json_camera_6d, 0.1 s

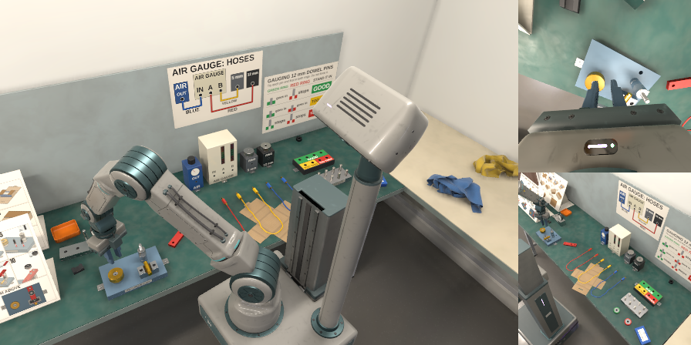R -473 276 1225, -2 78 63, 49 -54 69, 22. Base. Camera 1908, 3 -77 -63
{"arm": {"position": [-0.473, 0.276, 1.225], "rotation": [-0.873, -0.320, 0.367, 0.487, -0.539, 0.688], "gripper": 0.022}, "base": [0.000, 0.000, 0.000]}

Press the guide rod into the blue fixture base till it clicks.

{"arm": {"position": [-0.527, 0.245, 1.236], "rotation": [-0.969, -0.179, 0.170, 0.244, -0.605, 0.758], "gripper": 0.022}, "base": [0.000, 0.000, 0.000]}
